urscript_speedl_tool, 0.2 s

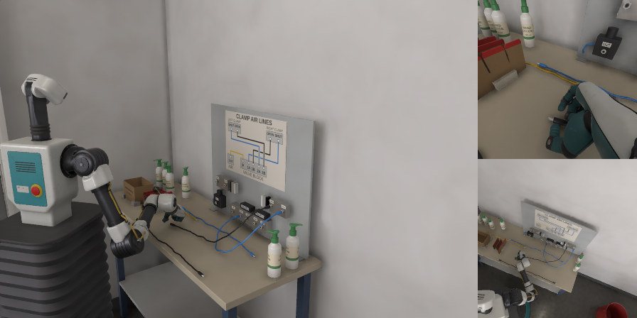R -344 777 1762, -42 84 35, 64 0 77, 13, tips 17 27 106, 17 67 107, 6 43 74, -10 41 66, -22 40 59. Base. Camera 809, 0 26 97, 100 0 0

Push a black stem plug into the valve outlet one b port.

speedl(in_tool([-0.039, 0.025, 0.050, 0.01, 0.00, -0.02]), a=5)
rq_move(230)
set_thumb([0.002, 0.020, -0.007])
set_index([0.005, -0.016, -0.005])
set_middle([0.000, 0.000, 0.000])
set_ring([0.000, 0.000, 0.000])
set_little([0.000, 0.000, 0.000])
set_base([0.000, 0.000, 0.00])
